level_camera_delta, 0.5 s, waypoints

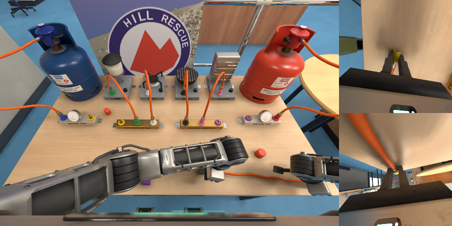R 547 567 93, 73 68 -8, 11 0 99, 17. L 124 568 139, -22 98 2, 12 1 99, 17. Base. Head 0 54. Camera 1323, 0 81 58, 100 0 0

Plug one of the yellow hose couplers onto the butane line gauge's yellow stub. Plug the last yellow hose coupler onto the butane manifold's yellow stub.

R479437551503511518483 L492417538499489478483 B500500500
